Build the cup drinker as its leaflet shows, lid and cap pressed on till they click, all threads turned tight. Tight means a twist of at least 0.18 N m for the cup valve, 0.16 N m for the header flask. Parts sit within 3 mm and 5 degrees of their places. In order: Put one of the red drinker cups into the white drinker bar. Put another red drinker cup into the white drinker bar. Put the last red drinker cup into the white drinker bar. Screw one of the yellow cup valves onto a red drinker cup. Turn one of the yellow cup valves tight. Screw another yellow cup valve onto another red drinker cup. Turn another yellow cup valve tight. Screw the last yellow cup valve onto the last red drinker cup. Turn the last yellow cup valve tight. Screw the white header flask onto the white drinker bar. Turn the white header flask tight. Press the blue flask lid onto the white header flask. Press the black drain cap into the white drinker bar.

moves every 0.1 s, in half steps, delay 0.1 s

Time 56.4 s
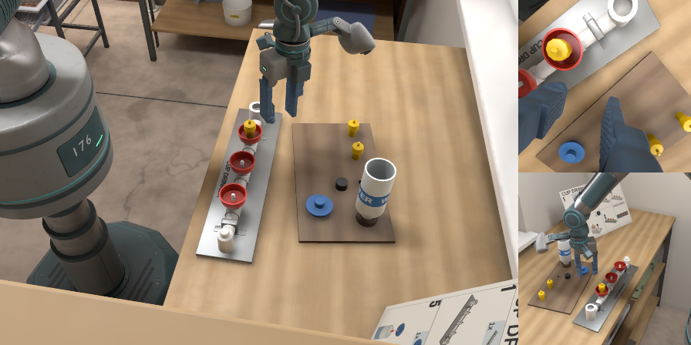C548 R514664442499600499583501556040e446534446

R592512500501390497500
R592518500501390497500
R590524500500394500500
R575532499500410500500
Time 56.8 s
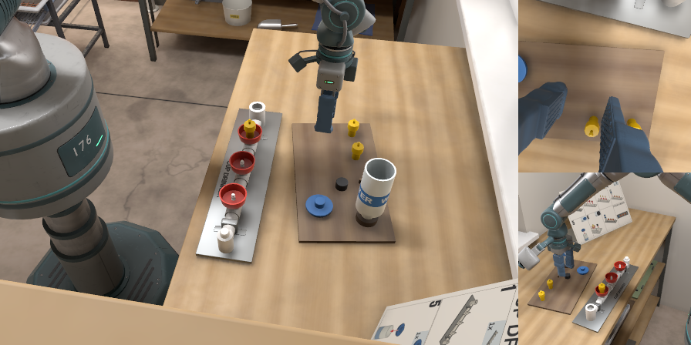C548 R534668442500600499515501599040e456548446

R559538499502428499500
R534538499501454497500
R515534498499478498500
R504518500
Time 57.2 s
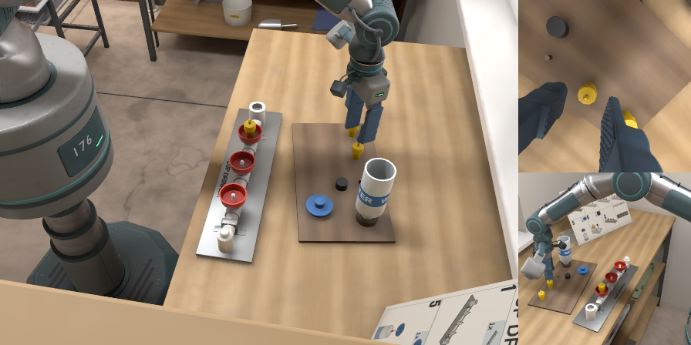C548 R548677442500600500459500591040e465566446

hold
R497496499501500497500
hold
hold
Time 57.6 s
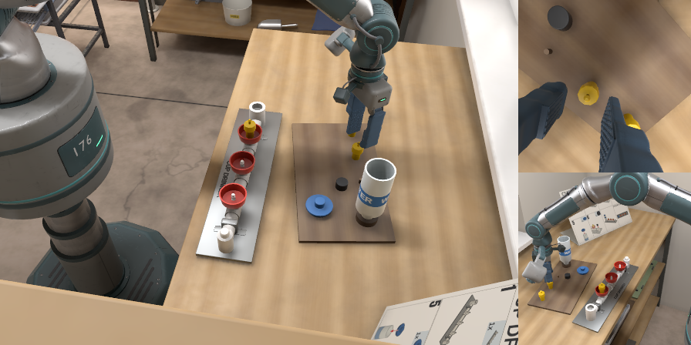C548 R549679443501600499458501591040e466566446

R498510497
R499522494
R498532492501500502500
R499532494
